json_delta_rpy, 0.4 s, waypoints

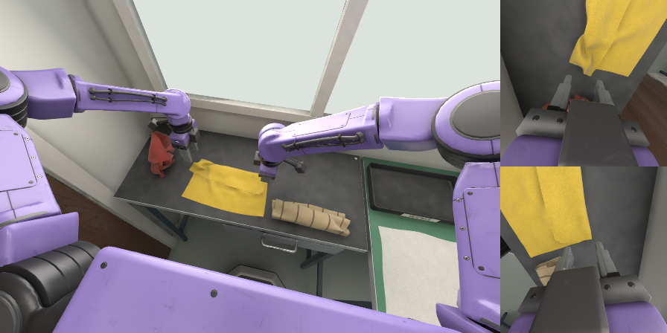R 472 33 880, 18 6 -98, 98 -1 18, 45. L 493 311 879, -9 0 -100, -100 1 9, 45. Base. Head 12 58. Camera 117 14 1478, 52 11 -85, 21 -98 0

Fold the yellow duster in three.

{"right": {"position": {"x": 27.5, "y": 8.0, "z": 0.1}, "rotation": {"roll": -3.0, "pitch": 9.8, "yaw": -0.5}}, "left": {"position": {"x": 9.8, "y": -17.0, "z": 0.8}, "rotation": {"roll": -0.1, "pitch": -4.9, "yaw": 0.0}}}
